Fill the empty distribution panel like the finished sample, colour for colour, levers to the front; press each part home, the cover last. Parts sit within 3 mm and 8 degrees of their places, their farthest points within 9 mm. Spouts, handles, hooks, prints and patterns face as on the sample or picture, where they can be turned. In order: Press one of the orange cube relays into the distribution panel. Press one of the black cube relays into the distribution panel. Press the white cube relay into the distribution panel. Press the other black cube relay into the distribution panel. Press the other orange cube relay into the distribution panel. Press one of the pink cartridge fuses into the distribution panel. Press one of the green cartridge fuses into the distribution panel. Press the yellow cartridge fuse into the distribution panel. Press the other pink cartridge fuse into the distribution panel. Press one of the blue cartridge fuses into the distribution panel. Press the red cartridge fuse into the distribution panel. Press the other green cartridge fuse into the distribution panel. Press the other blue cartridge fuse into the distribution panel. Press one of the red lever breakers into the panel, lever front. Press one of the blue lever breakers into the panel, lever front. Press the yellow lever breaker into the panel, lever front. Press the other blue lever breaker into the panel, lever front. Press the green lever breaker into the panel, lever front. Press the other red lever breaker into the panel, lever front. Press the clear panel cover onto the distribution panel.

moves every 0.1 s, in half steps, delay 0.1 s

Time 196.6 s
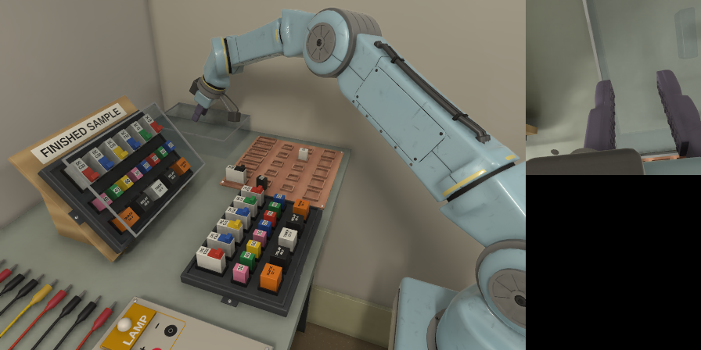C535 R459602458453587518536500593032e535534391

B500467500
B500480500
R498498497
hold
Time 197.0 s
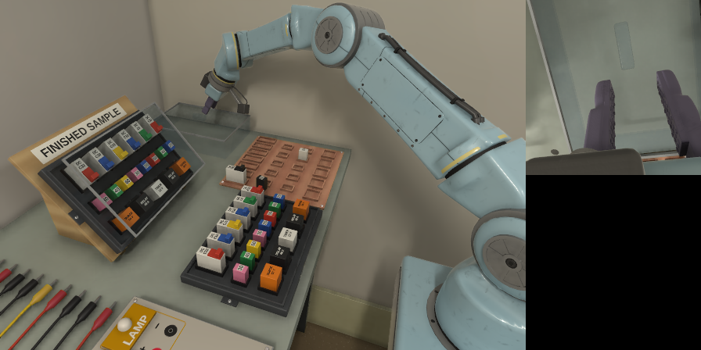C535 R463602468453587517536501593032e538534400

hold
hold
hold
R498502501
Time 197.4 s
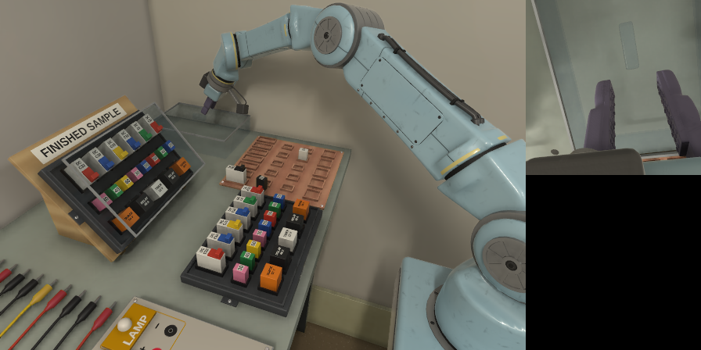C535 R462602467453587518536500593032e538534399

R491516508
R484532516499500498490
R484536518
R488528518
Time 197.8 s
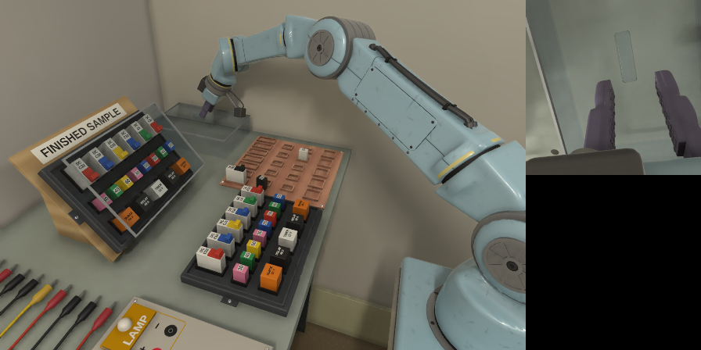C535 R460607470454587517536501593022e535542401

R495514511
hold
hold
R500500500500502500484
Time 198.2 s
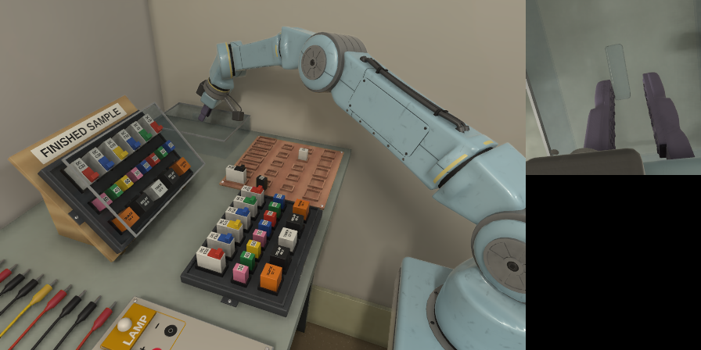C535 R459609471454587517536501593022e534545401

hold
hold
hold
hold
